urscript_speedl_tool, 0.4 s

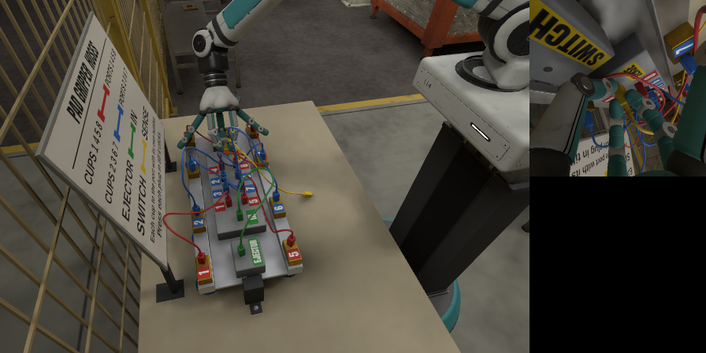R -98 551 631, 13 79 -60, 18 -62 -77, 15, tips 0 -14 146, 118 -39 123, 11 12 147, -11 12 147, -114 -37 128. Base. Camera 668, 1 73 69, 100 -1 0

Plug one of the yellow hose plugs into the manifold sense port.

speedl(in_tool([0.003, -0.010, 0.018, 0.00, 0.00, 0.00]), a=5)
rq_move(219)
set_thumb([0.000, 0.000, 0.000])
set_index([0.000, 0.000, 0.000])
set_middle([0.000, -0.003, 0.000])
set_ring([0.003, -0.003, 0.000])
set_little([0.006, 0.004, 0.002])
set_base([0.000, 0.000, 0.000])
